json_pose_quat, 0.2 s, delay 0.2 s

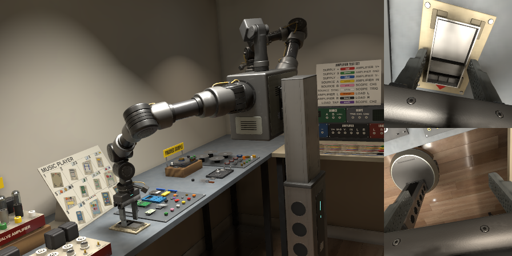R 305 -465 436, 0 0 -100, 0 -100 0, 110. L 430 522 27, 0 0 -100, -4 100 0, 59. Base. Camera -643 1603 623, 55 -82 -16, -83 -55 -9
{"right": {"position": [0.305, -0.465, 0.436], "rotation": [0.000, -1.000, 0.000, 0.000], "gripper": 0.110}, "left": {"position": [0.430, 0.522, 0.027], "rotation": [0.001, -0.019, 1.000, 0.000], "gripper": 0.059}, "base": [0.000, 0.000, 0.000]}

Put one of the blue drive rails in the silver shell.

{"left": {"position": [0.453, 0.463, 0.052], "rotation": [0.000, -0.019, 1.000, 0.000], "gripper": 0.022}}
